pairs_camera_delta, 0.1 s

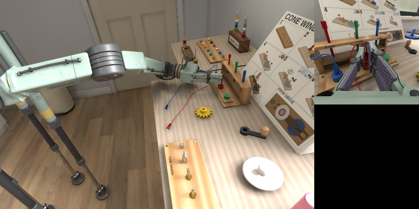R 246 -111 779, 91 21 -37, -42 61 -68, 8. Camera 1286, -13 -77 -63

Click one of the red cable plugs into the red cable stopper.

position x=+1 y=+4 z=+3 rotation rx=+0.2 ry=-0.1 rz=+0.0 grip=-8
